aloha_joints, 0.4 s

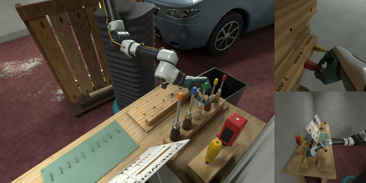R joints 21 23 72 59 -31 -113, 638 -397 88, 79 -42 -45, 47 88 0, 5, tips 15 33 124, 15 61 125, 6 45 62, -10 43 56, -22 42 51. Torso joints 432. Base. Camera 654 -923 598, -43 60 -68, 85 51 -9
[0.359, 0.402, 1.248, 1.021, -0.541, -1.976, 0.05, 0.015, 0.033, 0.124, 0.015, 0.061, 0.125, 0.006, 0.045, 0.062, -0.010, 0.043, 0.056, -0.022, 0.042, 0.051, 0.432, 0.000, 0.000, 0.000]

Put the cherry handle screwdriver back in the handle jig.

[0.356, 0.405, 1.254, 1.025, -0.543, -1.978, 0.07, 0.015, 0.031, 0.124, 0.016, 0.063, 0.125, 0.006, 0.045, 0.063, -0.010, 0.043, 0.056, -0.021, 0.041, 0.051, 0.432, 0.000, 0.000, 0.000]
